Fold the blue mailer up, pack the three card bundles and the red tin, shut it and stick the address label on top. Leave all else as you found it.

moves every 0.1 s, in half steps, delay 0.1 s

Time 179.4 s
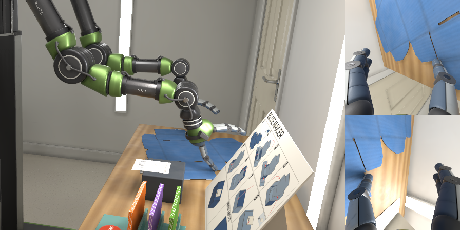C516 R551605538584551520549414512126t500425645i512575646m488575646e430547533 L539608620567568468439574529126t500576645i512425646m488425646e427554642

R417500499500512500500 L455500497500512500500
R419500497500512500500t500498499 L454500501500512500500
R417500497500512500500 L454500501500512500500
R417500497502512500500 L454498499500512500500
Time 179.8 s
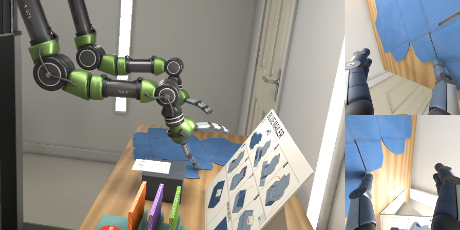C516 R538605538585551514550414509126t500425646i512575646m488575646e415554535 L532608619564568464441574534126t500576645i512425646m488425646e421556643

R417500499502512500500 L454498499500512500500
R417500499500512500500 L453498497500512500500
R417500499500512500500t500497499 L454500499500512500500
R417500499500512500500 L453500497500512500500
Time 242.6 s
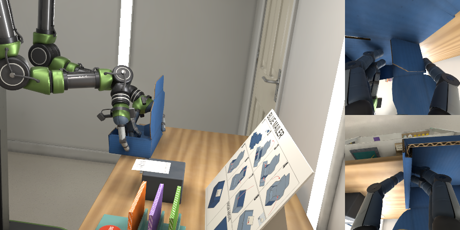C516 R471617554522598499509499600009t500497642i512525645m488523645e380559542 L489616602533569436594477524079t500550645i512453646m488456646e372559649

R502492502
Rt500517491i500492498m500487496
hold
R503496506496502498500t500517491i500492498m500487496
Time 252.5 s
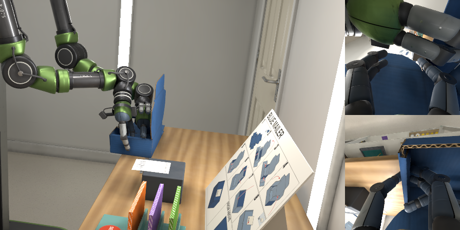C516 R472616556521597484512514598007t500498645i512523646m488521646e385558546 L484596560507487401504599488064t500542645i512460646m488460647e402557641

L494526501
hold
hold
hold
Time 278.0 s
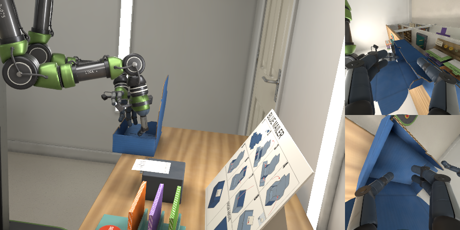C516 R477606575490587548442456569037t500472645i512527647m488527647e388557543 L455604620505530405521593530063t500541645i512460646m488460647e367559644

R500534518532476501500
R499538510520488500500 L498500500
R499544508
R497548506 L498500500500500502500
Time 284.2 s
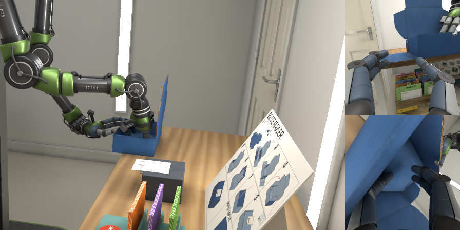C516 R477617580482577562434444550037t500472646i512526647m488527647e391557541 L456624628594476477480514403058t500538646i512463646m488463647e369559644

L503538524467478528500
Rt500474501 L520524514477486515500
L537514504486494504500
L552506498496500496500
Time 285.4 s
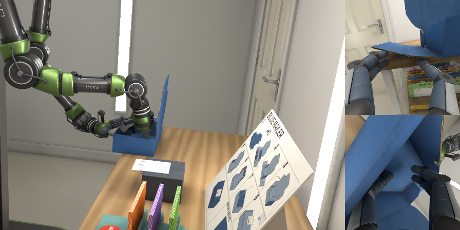C516 R477617580482577562434444550038t500472646i512526647m488527647e391557541 L467624632599486492497530405058t500538646i512462646m488463647e365559645

L513452489564486515500
L509454487562494511500
L507456487555502510500i500501500
L503462488547510511500i500501500
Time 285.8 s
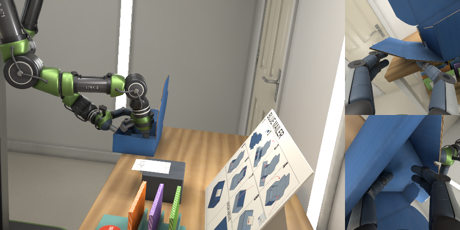C516 R477617580483577562434445550038t500471646i512526647m488527647e391557541 L469617630600496495499562421059t500539645i512462647m488463647e348554648

L498468486541516512500
Rt500475501 L495472487544520513500
L492474483548524513500
L492476479555524510500
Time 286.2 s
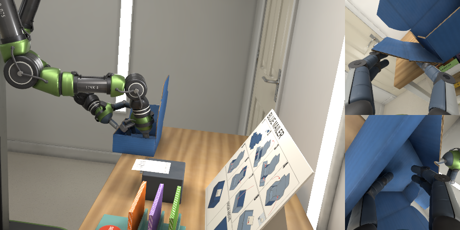C516 R477617580482577562434445550038t500471645i512526647m488527647e391557541 L468612628599505486488579440058t500539645i512463647m488463647e342552649

Rt500476502 L495478474563524505500
L497478470567522503500
L501478468568522501500i500500499
L503480468570520500500
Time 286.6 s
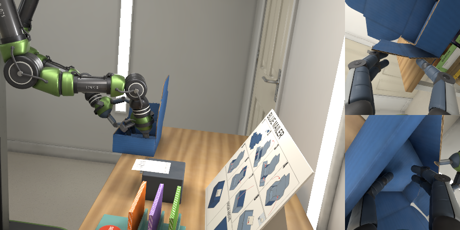C516 R477617580483577562434445550038t500472646i512526647m488527647e391557541 L467608623596515476478594473059t500539645i512462647m488463647e339551653

Rt500476501 L504482465572520500500
L506486461576520500500
L507488457581522501500
L507498457583522505500
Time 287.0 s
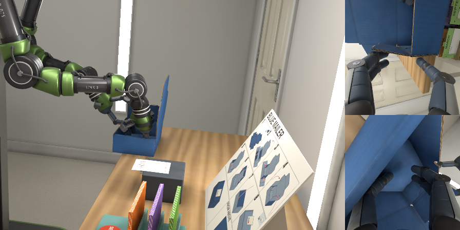C516 R477617580483577561434445550038t500471646i512526647m488527647e391557541 L467606617592526473477596516058t500539645i512463646m488463647e343551662

L507508457583522509500
Rt500477502 L510524465582524511500
L513536472579528509500i500500501
L520542484569536507500i500500501
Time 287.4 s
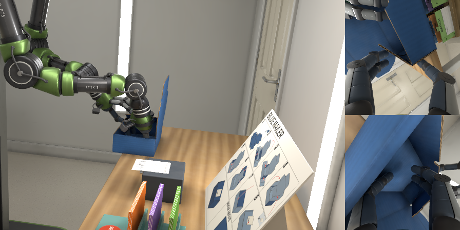C516 R477617580483577561434445551038t500472646i512526647m488527647e391557541 L468607611588542477479577561059t500539645i512463646m488463647e355555666

Rt500477501 L528542495559540502500
L528534503542540499500
L527524505528534497500
L517514504i500502500
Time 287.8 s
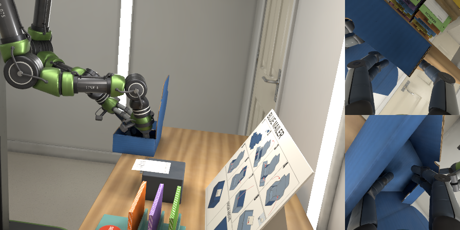C516 R477617580483577562434445550038t500472646i512526647m488527647e391557541 L472613610582550473495554584059t500539645i512461647m488463647e361557662

hold
L504504502i500503500
L502504502502500500500
hold
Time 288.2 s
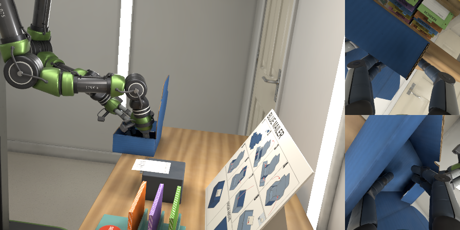C516 R477617580483577562434445550038t500472646i512526647m488527647e391557541 L473614610581551469501550586059t500539645i512461647m488463647e360557661

L502502500i500504500
hold
L506502499511506511500t500495500i500501500m500505500
Rt500477502 L514504498529516529500
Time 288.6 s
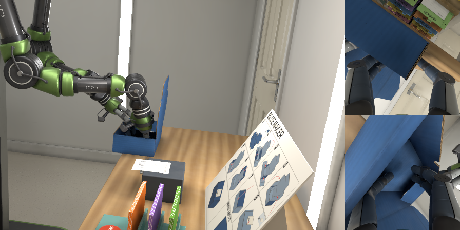C516 R477617580483577562434445550038t500472646i512526647m488527647e391557541 L473614610581551469502550587059t500539645i512461647m488463647e360557661

L520504496547522545500t500495500i500501500m500505500
L524506495560526556500t500495500i500501500m500505500
L522506496560524556500t500495500i500501500m500505500
Rt500478501 L520506498552520549500t500495500i500501500m500505500
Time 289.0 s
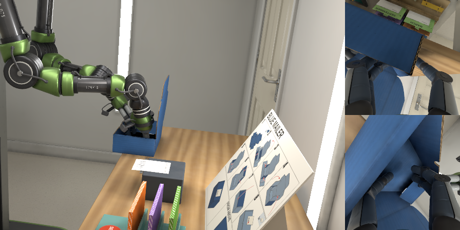C516 R477617580483577562434445550038t500472646i512526647m488527647e391557541 L475616610562575477504526596051t500532646i512460647m488469647e368559655

L516506500543514542500t500495500i500501500m500501500
L514504502540512538500t500495500
L514504502538510534500t500495500
L512502503531506529500t500495500
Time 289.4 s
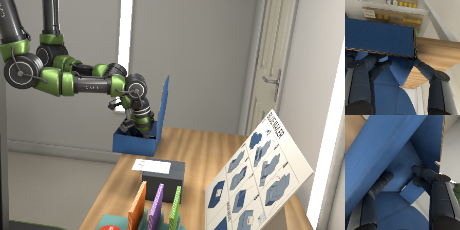C516 R477617580483577562434445550037t500472645i512526647m488527647e391557541 L477617611540591494509502600044t500526646i512460647m488469647e381560646

L511502505525502523500t500495500m500501500
L509500505520500522500t500495500
L507500505516498516500t500495500m500501500
L504500504511498511500t500495500m500501500
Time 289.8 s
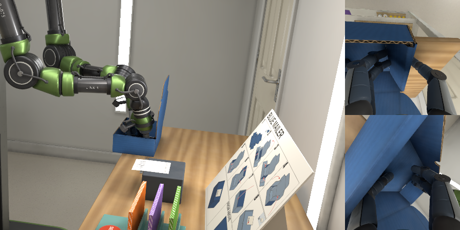C516 R477617580483577562434445550037t500472645i512526647m488527647e391557541 L479617612527596507512490599039t500521646i512460647m488468647e390559640

Rt500477502 Lt500495500m500501500
Lt500495500m500501500
Lt500495500
Lt500495500m500501500
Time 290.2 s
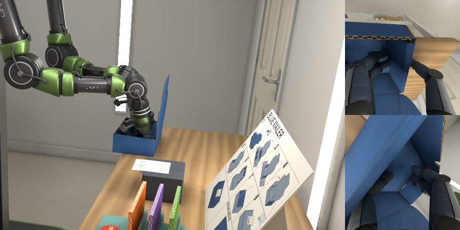C516 R477617580482577562434445550037t500472645i512526647m488527647e391557541 L479617612523597511511487598034t500515646i512460647m488467647e393558638

Lt500497500
Lt500492496i500507499m500508498
Lt500485492i500514498m500515497
Rt500476502 Lt500479488i500519497m500521495
Lt500480489i500514498m500518496
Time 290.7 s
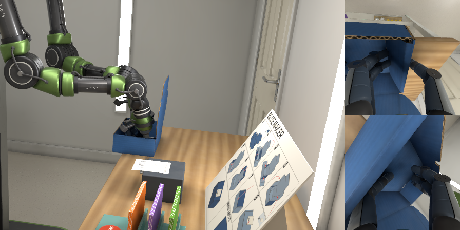C516 R477617580482577562434445550037t500472645i512526647m488527647e391557541 L479617612523597511511486598026t500511645i512465646m488470646e393558638

Lt500478489i500511498m500516496
hold
L500498496498500500500
L500498498490502501500
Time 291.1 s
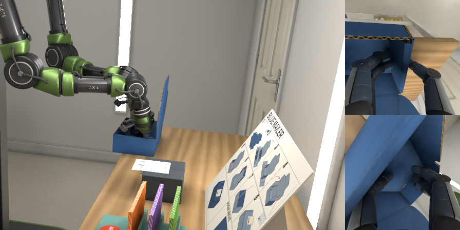C516 R477617580482577561434445551037t500472645i512526647m488527647e391557541 L479617613523597511511486598019t500509644i512471645m488474646e393558638

L500496500480504502500
L500496502472506503500
L500494502468508503500
L502494502466508504500
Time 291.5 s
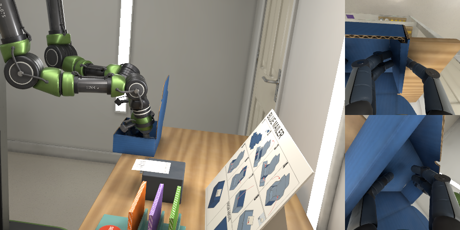C516 R477617579483577561434445551037t500472645i512526647m488527647e391557541 L479617613522597502513495599017t500507644i512472645m488475646e391559640

L502492500468508503500
L500492498476506503500t500482490m500515495
hold
L500494496
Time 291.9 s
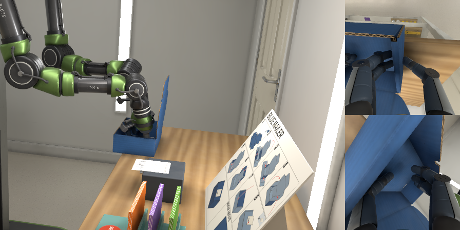C516 R477617579483577561434445551037t500472645i512526647m488527647e391557541 L479617614520597484517513598015t500507643i512472645m488476646e388559643

hold
Rt500476502 L499496494510498499500
L499498492524494495500
L499498490534492494500
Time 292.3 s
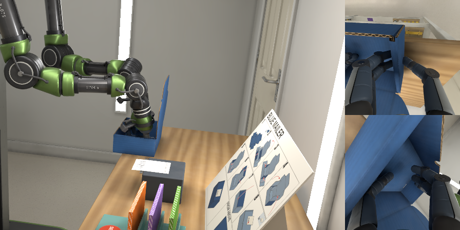C516 R477617579483577561434445551037t500472645i512526647m488527647e390557541 L479617614519597483517514598015t500506643i512473645m488476646e388559643

L499500488538492494500
L499500488534492494500
L499502490528494497500
L499502492518496498500i500506499m500511497
